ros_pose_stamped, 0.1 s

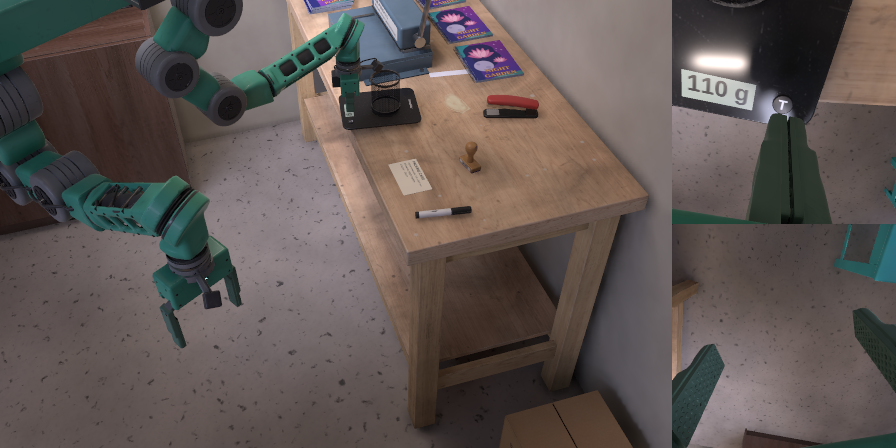R 511 -202 297, 0 0 -100, 0 -100 0, 104. L 44 593 52, 0 0 -100, 75 -66 0, 0. Base. Camera 1219 -528 1221, -54 47 -70, 70 71 -6
right_pose: {position: {x: 0.5110, y: -0.2021, z: 0.2975}, orientation: {x: 1.000, y: 0.000, z: 0.000, w: 0.000}}
right_gripper: {position: 0.1040}
left_pose: {position: {x: 0.0440, y: 0.5931, z: 0.0523}, orientation: {x: 0.912, y: 0.411, z: -0.002, w: 0.001}}
left_gripper: {position: 0.0000}
base: {forward: 0.0000, left: 0.0000, turn_left: 0.000}

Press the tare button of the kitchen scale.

right_pose: {position: {x: 0.5110, y: -0.2022, z: 0.2975}, orientation: {x: 1.000, y: 0.000, z: 0.000, w: 0.000}}
left_pose: {position: {x: 0.0437, y: 0.5921, z: 0.0293}, orientation: {x: 0.912, y: 0.411, z: -0.002, w: 0.000}}
